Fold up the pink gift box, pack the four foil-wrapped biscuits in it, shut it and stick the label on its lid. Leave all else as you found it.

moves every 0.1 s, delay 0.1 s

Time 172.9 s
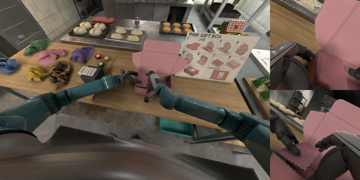C556 R521614338475587544500455589096t515488623i521606624m504606626e599584263 L506620354591542506518473405096t522509623i521394624m504394625e406588289

Lt497499500
Lt496499500
R500501501498499500500 L501501500500500501500
R500504503493497499500 L503500501500501502500t498499500
R500505505488496499500e502483515 L505500501500502503500t497499501
R499505505485497500500 L504500501500501504500t497499500
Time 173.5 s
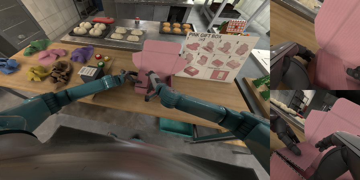C556 R521615338475588539499459591096t515488623i521606624m504606626e600583264 L506621354590543505518473405096t521509622i521394624m504394625e406587290

R498505504486499500500 L502500501499501505500
R498505502488501501500 L501499500499502506500
R499505502491502502500 L500499501499504506500t494499501
R499505502493501502500 L499498502497509506500t500500501
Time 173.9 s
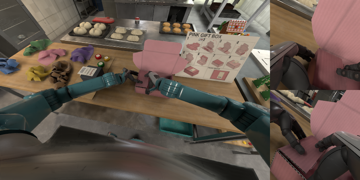C556 R520617339474594521497477597096t515488623i521606624m504607625e599577270 L507621354587549502518473405096t520508622i521394624m504394625e407585293

R499504501494500501500 L496497503496513506500t498503501
R499504501494500501500m501500500 L495497503496515505500t499504500
R498505500493500502500 L494498503496515504500t500503500i500502501
R497505500491501502500m501499500 L494498503497515504500t498502500
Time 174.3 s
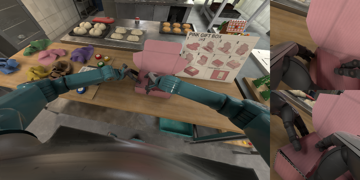C556 R520619339472595512498487599096t515488623i521606624m504607625e598576272 L506620354582556486505470405096t517511623i521393623m504394625e406575300

R497507499489500502500 L494499502499516504500
R496509499486498503500 L494501502503517502500i500502500
R494510499484496504500m500497500 L495503501507514499500i500502500e500493503
R493510498483494505500 L497505499510507497500i500503500
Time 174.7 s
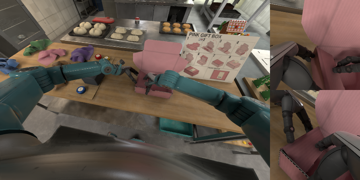C556 R518622338468595498498502600096t515488623i521607624m505608625e596574274 L503620355574560468485469406096t515512623i521394624m504394625e406567305

R492509497484493505500m499500500 L499506497511501496500i500505502
R491507498487492504500i501497501 L500507495512498495500i501508503
R490505498490491503500i501497501 L501506495511498496500i501509503
R488503498493489502500 L502503497506499497500i501506502
